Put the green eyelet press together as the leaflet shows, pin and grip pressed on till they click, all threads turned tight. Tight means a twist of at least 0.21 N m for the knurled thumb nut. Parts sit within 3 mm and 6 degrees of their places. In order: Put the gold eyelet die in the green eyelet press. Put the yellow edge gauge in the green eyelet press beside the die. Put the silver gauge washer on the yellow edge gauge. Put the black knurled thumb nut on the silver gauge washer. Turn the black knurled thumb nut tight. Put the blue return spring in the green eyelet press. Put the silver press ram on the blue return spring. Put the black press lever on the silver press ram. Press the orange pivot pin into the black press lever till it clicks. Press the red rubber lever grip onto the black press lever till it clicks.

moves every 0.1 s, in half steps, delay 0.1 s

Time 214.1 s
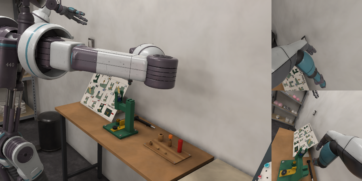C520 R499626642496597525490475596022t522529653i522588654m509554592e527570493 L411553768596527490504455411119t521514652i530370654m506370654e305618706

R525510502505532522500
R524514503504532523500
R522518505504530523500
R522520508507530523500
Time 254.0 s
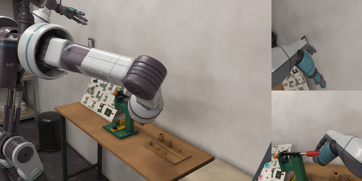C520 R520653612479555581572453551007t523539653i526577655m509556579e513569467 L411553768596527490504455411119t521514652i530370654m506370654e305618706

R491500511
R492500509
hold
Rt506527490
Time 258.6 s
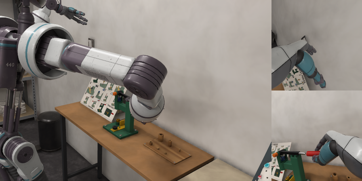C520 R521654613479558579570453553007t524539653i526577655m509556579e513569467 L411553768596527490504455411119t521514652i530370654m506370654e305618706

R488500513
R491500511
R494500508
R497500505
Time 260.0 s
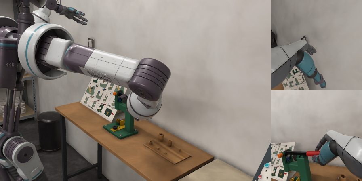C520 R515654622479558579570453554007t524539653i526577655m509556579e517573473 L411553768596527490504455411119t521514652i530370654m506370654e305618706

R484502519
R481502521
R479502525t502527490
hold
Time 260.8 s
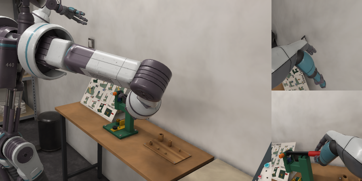C520 R513653623479558579570453554005t517541652i525577655m509556579e518573475 L411552767596527490504456410119t521514652i530370654m506370654e305618706

R509504495
R509504492
R509502489
hold
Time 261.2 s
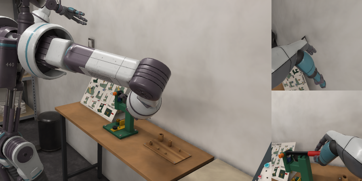C520 R514653623478558579570453554006t519541652i526577655m509556579e517573474 L410553768596527490504455411119t521514652i530370654m506370654e305618706

hold
hold
R508502491500502500500t504526491
hold
hold
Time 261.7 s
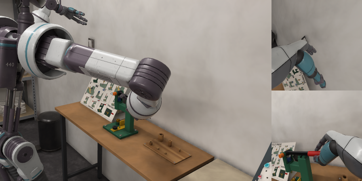C520 R514653623478558579569453554006t519540652i526577655m509556579e517573474 L410553768596527490504455411119t521514652i530370654m506370654e305618706

R514504488t502513496i501485495
R517504489t501500500i500499500
Rt499500500i500501500
Rt498501500
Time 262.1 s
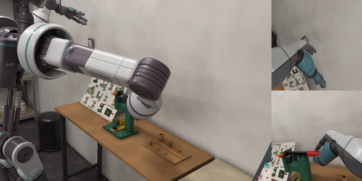C520 R515654621479558579570453554010t521538653i527579655m509556579e517573473 L411553768596527490503455411119t521514652i530370654m506370654e305618706

R505500496t498501499i500500499
Rt499500499i500500499
Rt499496499i499504500m500500501
Rt501491500i498509500m500499506
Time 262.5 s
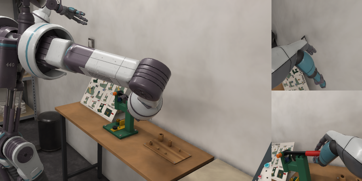C520 R516654621479558579570453554013t519536652i526581655m509556579e517572473 L411553768596527490504455411119t521514652i530370654m506370654e305618706

Rt501489500i496509500m500500507
Rt502494501i497505500m500500507
Rm500500507
Rm500499506
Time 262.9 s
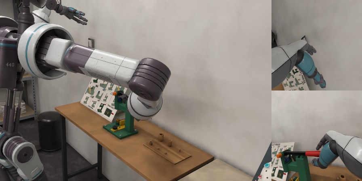C520 R516654621479558579570453554026t521526653i523589655m509556587e517572473 L411553768596527490504455411119t521514652i530370654m506370654e305618706

R499498498t500499500i499501500m500499504
R502490487t500495500i499504500
R508480472t500492500i499508500m500500501
R512470456t500490500i499510500e466476450
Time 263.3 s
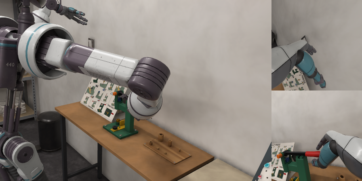C520 R516652619479558579570453554029t521524653i522592655m509554592e516572472 L411553768596527490504455411119t521514652i530370654m506370654e305618706

R516464445t500489500i499511500
R528468434t500489500i500510500
R540480430i500507500
R548490436
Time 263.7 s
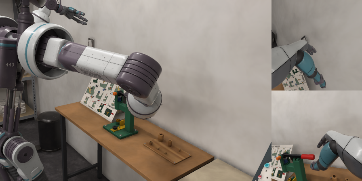C520 R522645605479558579570453553051t521509653i521607655m509555592e505564458 L411553768596527490503455411119t521514652i530370654m506370654e305618706

R544498447
R527502470
hold
R500500500
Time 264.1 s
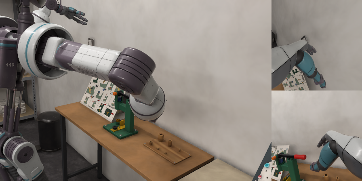C520 R529645598479558579570453553053t521508653i521608655m509555593e501561454 L411553768596527490504455411119t521514652i530370654m506370654e305618706

hold
hold
hold
hold
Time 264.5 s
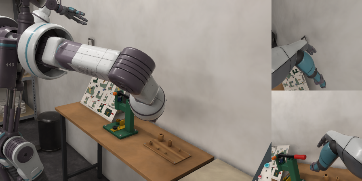C520 R529645598479558579570453553053t521508653i521608655m509555593e501561454 L411553768596527490504455411119t521514652i530370654m506370654e305618706

hold
hold
hold
hold
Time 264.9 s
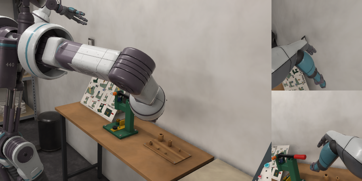C520 R529645598479558579570453553053t521508653i521608655m509555593e501561454 L411553768596527490504455411119t521514652i530370654m506370654e305618706

hold
hold
hold
hold
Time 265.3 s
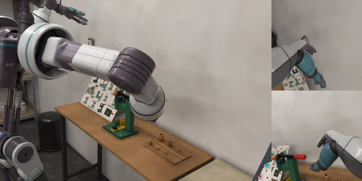C520 R529645598479558579570453553053t521508653i521608655m509555593e501561454 L411553768596527490504455411119t521514652i530370654m506370654e305618706

done
